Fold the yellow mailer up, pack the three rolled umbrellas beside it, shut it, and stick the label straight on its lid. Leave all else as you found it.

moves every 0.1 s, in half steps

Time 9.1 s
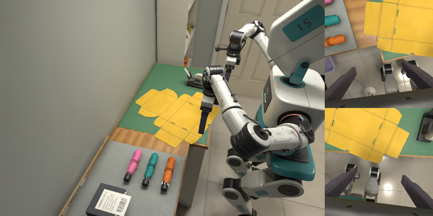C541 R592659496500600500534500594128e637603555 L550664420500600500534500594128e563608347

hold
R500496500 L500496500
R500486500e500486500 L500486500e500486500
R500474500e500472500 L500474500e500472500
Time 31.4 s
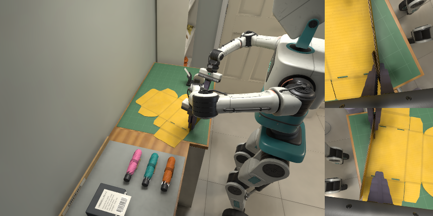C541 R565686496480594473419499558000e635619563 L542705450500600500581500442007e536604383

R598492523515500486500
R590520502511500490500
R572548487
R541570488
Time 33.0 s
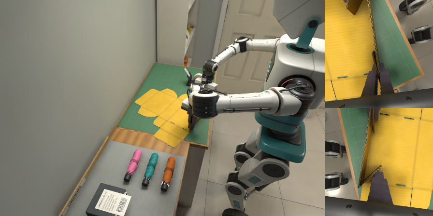C541 R559702491486597481419500558000e623625553 L542705450500600500582500442007e536604383

R511502459e486500489
R511502472
R506500490
R495494525
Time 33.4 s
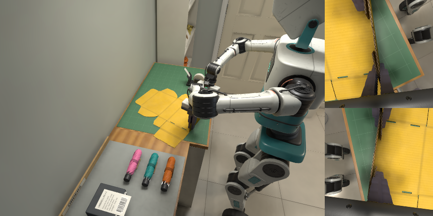C541 R561701483486597481419500558000e621625551 L542705450500600500582500442007e536604383

R486486558
R491486585
R501490591499506498500
R498494581500528496500
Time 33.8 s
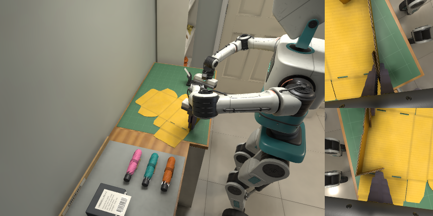C541 R560698500486597480420500560000e628622558 L542705450500600500582500442007e536604382

R493498566502548490500
R489498550502554490500e503488505
R486498540502556490500
R486498536504558489500
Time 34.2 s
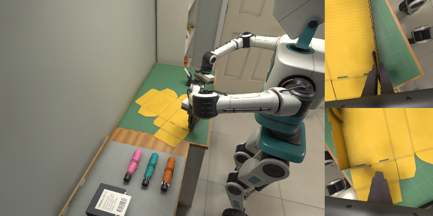C541 R559697511486598486445504583000e631620560 L542705450500600500582500442007e536604382

R487498533504558489500
R488500535502556490500
R488500535502556490500
R487500533502556490500
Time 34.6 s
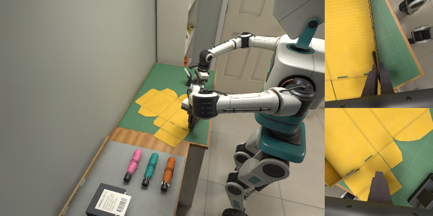C541 R556697519489599493486505599000e628620559 L542705450500600500582500442007e536604382

R487498533502556490500
R490498534502558490500e485492492
R488500535502558490500
R483508538502552490500
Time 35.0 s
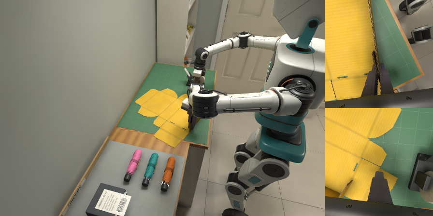C541 R554696527496600499536503593000e625619557 L542705450500600500582500442007e536604383

R478516540502544490500
R474526538
R473532531502502499500
R482524518
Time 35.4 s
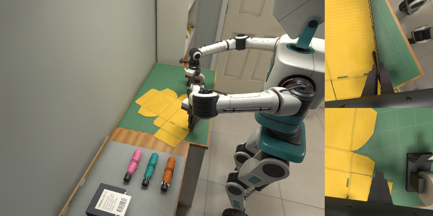C541 R549701535501600500553500585000e620621553 L542705450500600500582500442007e536604383

R492510506500496500500
R496502502
hold
hold
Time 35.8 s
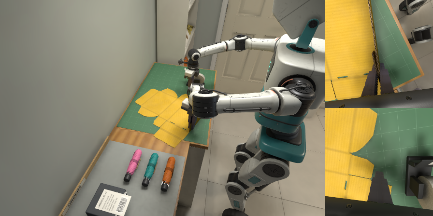C541 R548702535500600500552500586000e620622552 L542705450500600500582500442007e536604383

hold
hold
R496504500
hold
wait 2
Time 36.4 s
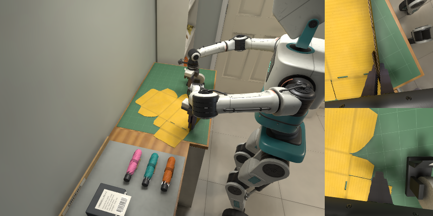C541 R548702535500600500552500586000e620622552 L542705450500600500582500442007e536604383

R497524499500502500500
R496544497
R496536496
R496516496
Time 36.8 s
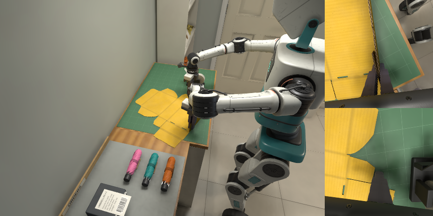C541 R548708535500600500553500585000e619625550 L542705450500600500582500442007e536604383

R493506495
R492504493
R492502493
R493502495501500502500
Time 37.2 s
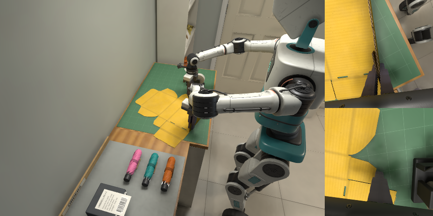C541 R547708534501600500553499585000e618625549 L542705450500600500582500442007e536604383

R493500495509500513500
R496500496515500526500e535490534
R497498495515500530500
R496498493516502528500
